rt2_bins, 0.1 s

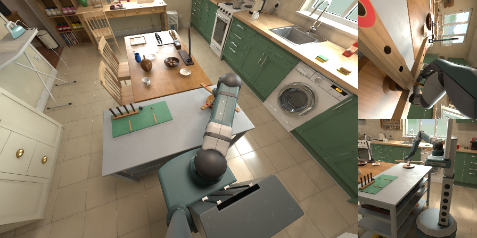R 588 -492 105, 0 -67 -74, 100 0 0, 5, tips 16 31 104, 19 57 103, 6 46 62. Base. Head -22 57. Camera 6 146 907, 50 -21 -84, -38 -93 0

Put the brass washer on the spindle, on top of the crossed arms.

0 128 128 128 128 128 128 211 128 125 129 128 131 129 128 128 128 128 128 128 128 128
